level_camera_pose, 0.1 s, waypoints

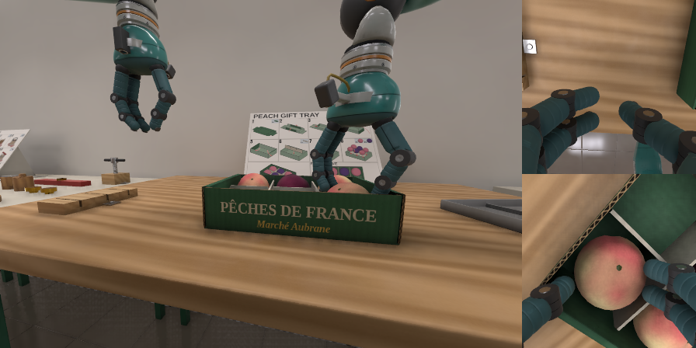R 133 48 253, -3 100 3, -57 -5 82, 55, tips 0 -37 145, 12 36 147, -12 35 147. L -208 -56 327, 0 100 1, 98 0 -21, 15, tips 0 17 146, 12 -16 147, -12 -15 147. Base. Camera 115, 0 12 99, 100 0 0
R533512313497600503443495582055t500500500i500500500m500500500 L448486332500600501598500479015t500500500i500500500m500500500 B500500500

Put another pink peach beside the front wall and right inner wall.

R533512313497600504443495582060t500498500i500502500m500503500 L448486332500600500598500480016
